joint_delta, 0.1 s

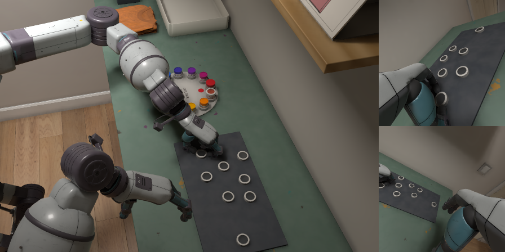R joints 99 60 -34 123 -115 100 -135, 679 -306 227, 0 0 -100, 100 0 0, 119, tips 21 -14 152, 30 130 154, 6 130 155. L joints 117 38 -85 102 54 -64 51, 827 34 7, 3 -1 -100, -94 34 -3, 19, tips 24 -31 133, 25 -86 135, 9 -54 93. Torso joints 281. Base. Camera 732 -805 1088, 4 67 -74, 100 -6 0

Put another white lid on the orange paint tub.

R500499499499500500499500t500500500i500500500 L497499497499498501499485t501495498i501507498m500500497 B500500500
